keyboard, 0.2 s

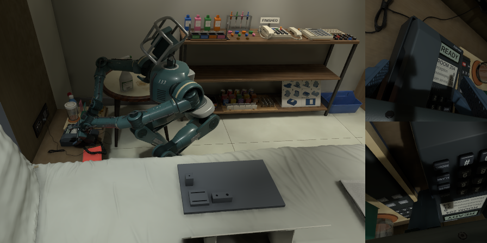R -622 1113 1430, -56 82 -7, 9 -3 -100, 0. L -626 1082 1319, -63 71 32, -11 -49 86, 110. Base. Camera 1547, 2 59 81, 100 -4 0

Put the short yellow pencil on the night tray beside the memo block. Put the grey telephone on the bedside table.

R> f3 L> f3 x1
